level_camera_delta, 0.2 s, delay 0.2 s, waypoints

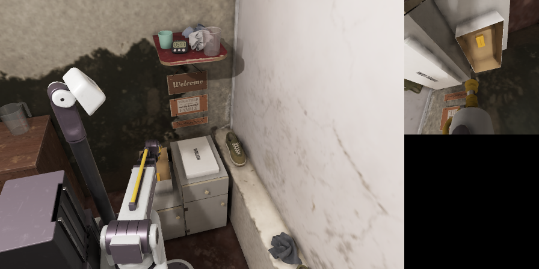R -279 1110 1171, -1 87 49, -99 4 -10, 40. Camera 1443, -2 63 78, 100 2 0

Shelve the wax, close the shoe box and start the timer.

R500540500
